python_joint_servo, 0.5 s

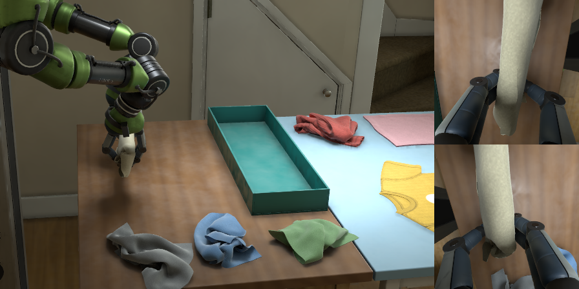R joints -36 -21 95 29 -93 30, 221 -34 99, 15 24 -96, 99 -5 14, 9, tips 0 -30 144, 12 -2 146, -12 -5 144. L joints -18 -24 97 19 -101 8, 228 109 99, 14 -25 -96, -99 5 -15, 0, tips 0 21 143, 12 4 145, -12 7 143. Torso joints 835. Base. Camera 127 -1543 788, 18 90 -39, 98 -18 4
right.servo_j([-0.631, -0.366, 1.660, 0.503, -1.627, 0.519])
right.gripper.move(0.009)
right.move_thumb(0.000, -0.030, 0.144)
right.move_index(0.012, -0.002, 0.146)
right.move_middle(-0.012, -0.005, 0.144)
left.servo_j([-0.311, -0.423, 1.697, 0.325, -1.766, 0.137])
left.gripper.move(0.000)
left.move_thumb(0.000, 0.021, 0.143)
left.move_index(0.012, 0.004, 0.145)
left.move_middle(-0.012, 0.007, 0.143)
torso.move(0.835)
base.move(0.000, 0.000, 0.000)

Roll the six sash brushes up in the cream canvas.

right.gripper.move(0.000)
right.move_thumb(0.000, -0.025, 0.143)
right.move_index(0.012, -0.008, 0.143)
right.move_middle(-0.012, -0.008, 0.143)
left.move_thumb(0.000, 0.018, 0.142)
left.move_index(0.012, 0.008, 0.142)
left.move_middle(-0.012, 0.009, 0.143)
